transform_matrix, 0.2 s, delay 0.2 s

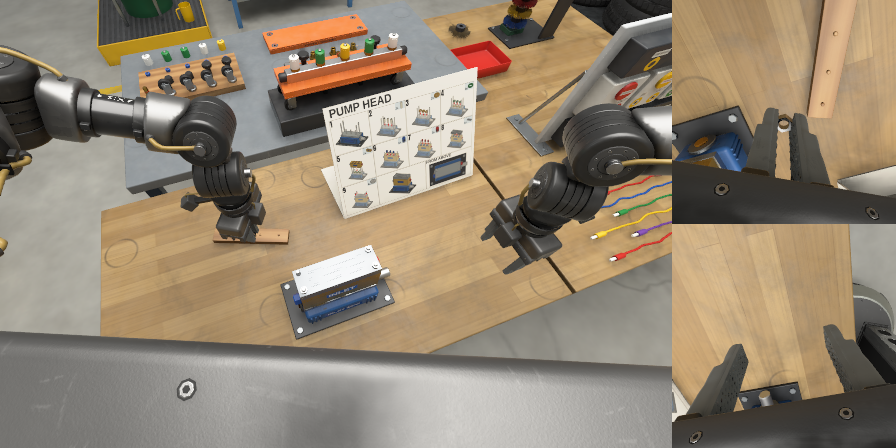R 398 -310 184, 0 1 -100, -92 -39 -1, 68. L 435 206 147, 2 0 -100, 99 -13 1, 12. Base. Head 3 60. Camera 117 4 760, 50 2 -87, 5 -100 0
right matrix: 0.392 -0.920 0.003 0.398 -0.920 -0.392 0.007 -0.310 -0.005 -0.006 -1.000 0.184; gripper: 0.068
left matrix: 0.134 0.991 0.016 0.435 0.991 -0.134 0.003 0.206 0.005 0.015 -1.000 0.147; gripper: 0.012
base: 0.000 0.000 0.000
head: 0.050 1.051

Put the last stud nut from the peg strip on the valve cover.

right matrix: 0.392 -0.920 0.004 0.398 -0.920 -0.392 0.007 -0.310 -0.005 -0.006 -1.000 0.184
left matrix: -0.308 0.952 0.004 0.374 0.952 0.308 0.005 0.134 0.004 0.005 -1.000 0.196; gripper: 0.000
